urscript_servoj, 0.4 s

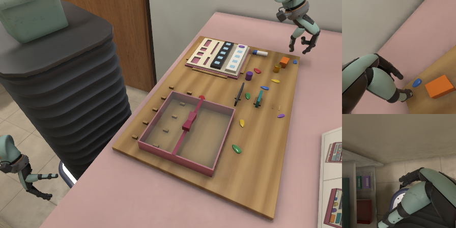R joints -28 13 -19 65 -143 1 -79, 136 -235 552, 67 57 -47, -5 -60 -80, 81, tips 13 -10 103, 18 89 104, 3 90 105. L joints 42 69 -59 54 85 -34 31, 534 583 856, 0 -1 -100, -93 -36 0, 16, tips 13 -18 105, 13 -56 105, 6 -36 62. Torso joints 312. Base. Camera 661 -176 1255, -47 48 -74, 74 68 -2
servoj([-0.4859, 0.2202, -0.3300, 1.1336, -2.5003, 0.0232, -1.3742]) # right
rq_move(0) # right
set_thumb([0.013, -0.010, 0.103]) # right
set_index([0.018, 0.089, 0.104]) # right
set_middle([0.003, 0.090, 0.105]) # right
servoj([0.7355, 1.1982, -1.0275, 0.9457, 1.4888, -0.5997, 0.5453]) # left
rq_move(205) # left
set_thumb([0.013, -0.018, 0.105]) # left
set_index([0.013, -0.056, 0.105]) # left
set_middle([0.006, -0.036, 0.062]) # left
set_torso([0.312])
set_base([0.000, 0.000, 0.0000])

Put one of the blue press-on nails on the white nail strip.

servoj([0.7450, 1.1836, -1.0353, 0.9278, 1.4585, -0.6038, 0.5802]) # left
rq_move(236) # left
set_thumb([0.012, -0.025, 0.105]) # left
set_index([0.013, -0.050, 0.105]) # left
set_base([0.000, 0.000, -0.0002])
